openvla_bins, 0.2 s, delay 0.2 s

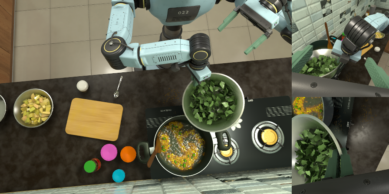R 201 -61 918, 11 49 86, -42 -76 49, 4. L 288 -190 730, -67 68 29, -56 -73 39, 110. Camera 1276, -1 -21 -98

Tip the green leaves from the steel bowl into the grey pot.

147 146 123 138 148 146 0 128 128 128 128 128 128 255
